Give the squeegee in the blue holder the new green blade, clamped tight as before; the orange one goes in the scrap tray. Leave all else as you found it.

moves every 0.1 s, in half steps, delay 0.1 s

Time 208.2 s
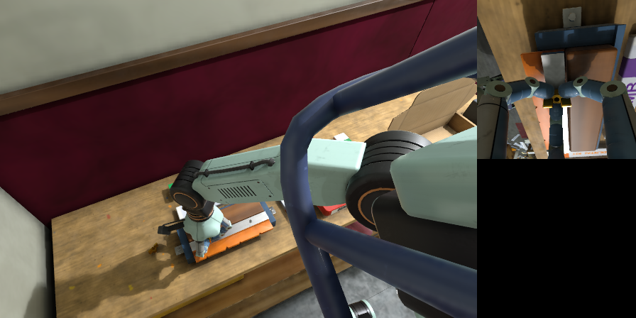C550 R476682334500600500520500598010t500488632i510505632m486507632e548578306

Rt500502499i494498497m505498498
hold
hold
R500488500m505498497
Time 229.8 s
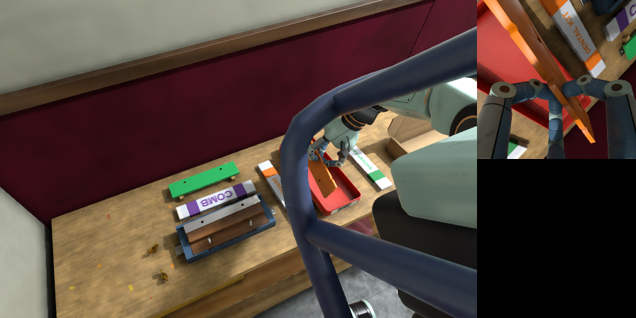C550 R556671390459590490430476568004t500492632i514508633m494502633e586573320

R517508511495480504500
R505504503
hold
hold
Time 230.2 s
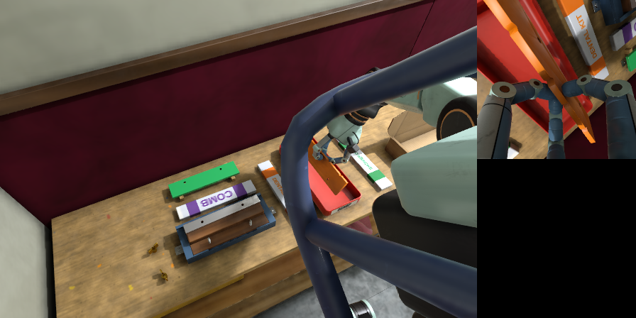C550 R558672392458589484425476562004t500492632i514508633m494502633e587575325

R480512501500500500500
R463526504501498503500
R469536503
R482540502
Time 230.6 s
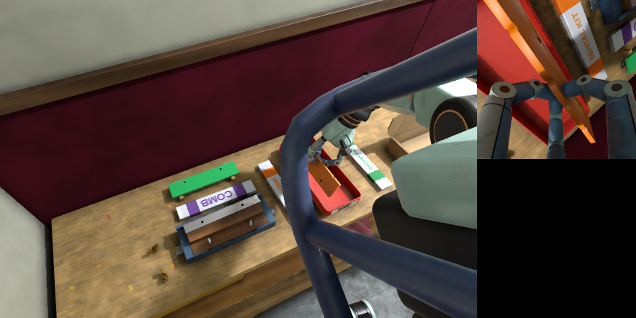C550 R553676392458589484425475561004t500492632i514508633m494502633e585577326

R493538500
R498534499
R500532500
R500530500
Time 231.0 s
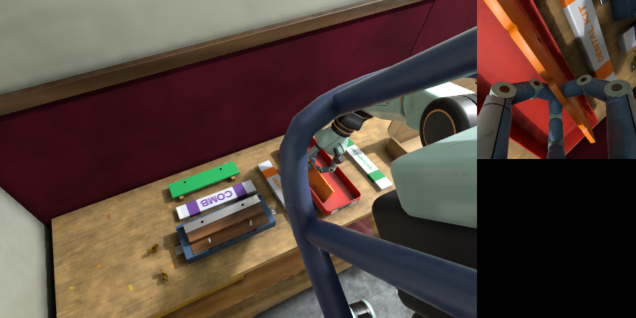C550 R552684392457589483425475561004t500492632i514508633m494502633e584580330

R500518500
R500504500
hold
hold
Rt500504497i494496496m506497495
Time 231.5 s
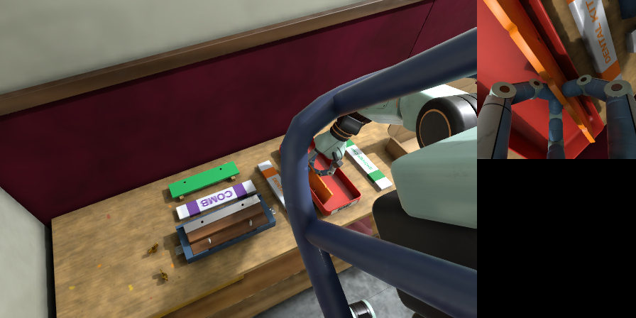C550 R552687392457589484425475561004t500492632i514508633m494502633e584581332

R502500501t500501500i499500500m501500500
Rt500498500i502501500m498501500
Rt500496500i504502500m496502500
Rt500489500i509505499m489507499
Rt500489501i509505499m489507499
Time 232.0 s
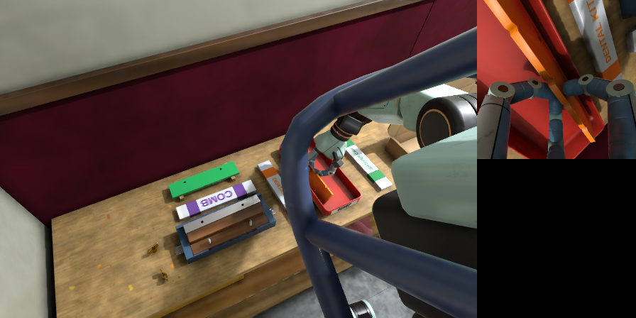C550 R552687392457589484425475561008t500490633i516509633m492503633e584581332

Rt500492500i503502500m492506500
Ri497499500
Ri495498500
hold
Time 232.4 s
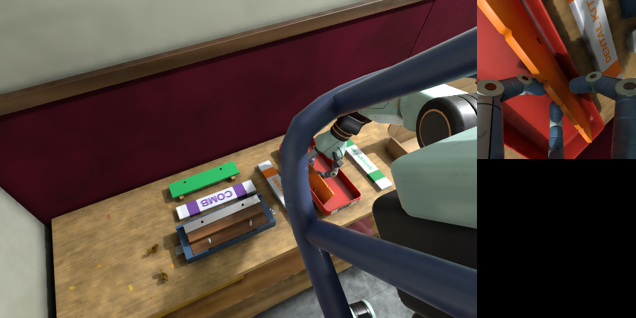C550 R552687392457589484425475561028t500479633i522512633m482510633e584581332

hold
R502502501
R504504501
R506506502
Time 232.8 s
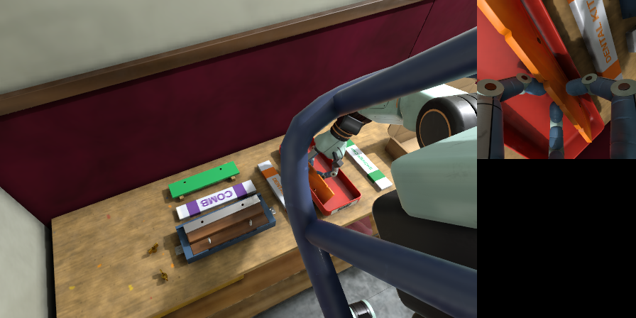C550 R552688392457589484425475561026t500479633i518511632m482510633e584581332

R508508503
R511508505
R513508506
R514506507
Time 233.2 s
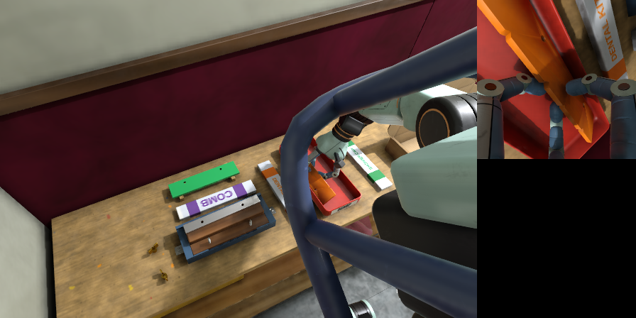C550 R554689393457589484425475561026t500479633i518511632m482510633e585582333

R515502506
R515496506
R511486505
R505476503
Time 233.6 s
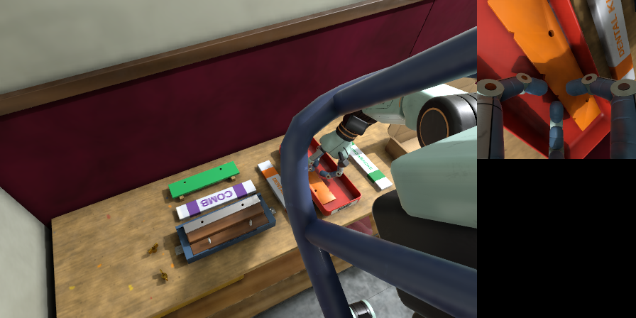C550 R557690394457589484425475561026t500479633i518511632m482511633e586583334

R502466501
R500456500
R500462500
hold
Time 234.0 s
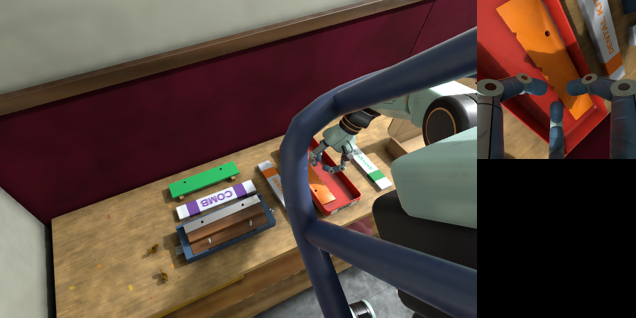C550 R558682395457589484425475561026t500479633i518511632m482511633e586580331

R500498500
hold
hold
R479482498505506489500t500489501i510506502m490506501
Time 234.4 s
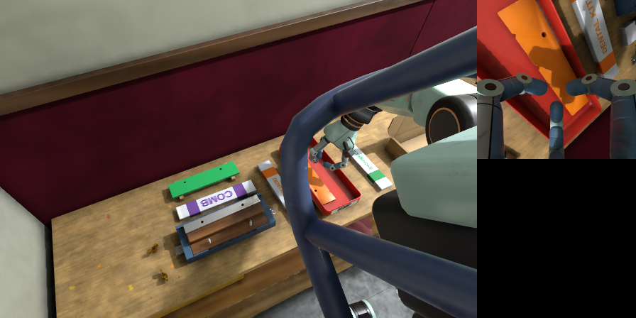C550 R558680395457589484425475561026t500479633i518511632m482511633e586580330

R457464495512514479500t500485507i518510513m481511513
R444456493516518477500t500474513i520511512m479512512
R438458494519520479500i517509510m483510510
R433464495522522481500t500488506m491505503
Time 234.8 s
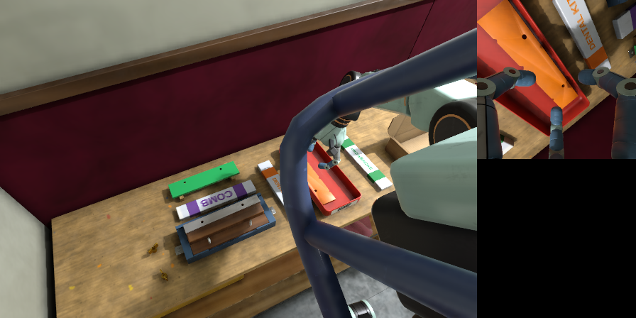C550 R549673394469595496428480567069t500458643i536521644m463522645e583574322

R425470492522522486500
R416478491523522491500i502501500
R410486494524524497500t500499500
R402492494521522502500t500499500
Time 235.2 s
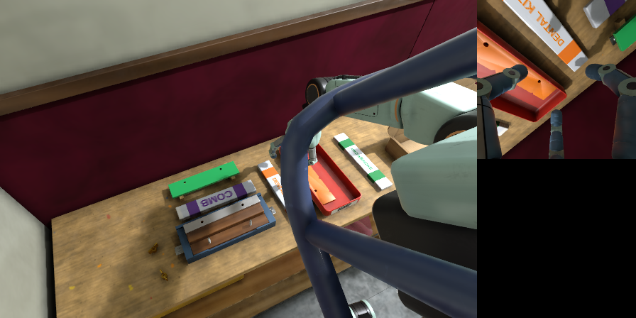C550 R532667394480597517438474574083t500451646i543524647m457525646e578569312

R401498493514520505500
R398500493505516506500
R397500495498512503500
R397502495491510499500
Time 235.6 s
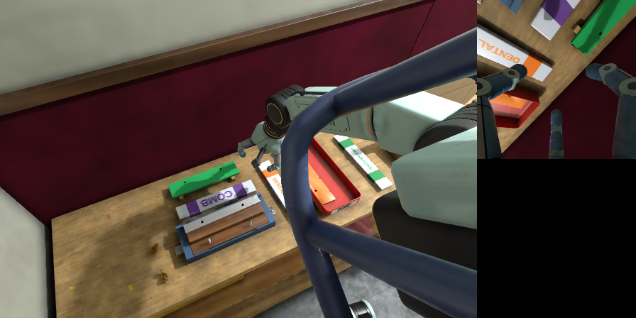C550 R510666393481594527449467580084t500450647i543525646m457525646e571571312

R396504497485508494500
R399510499481508492500
R402522498481510489500
R406536496479510488500
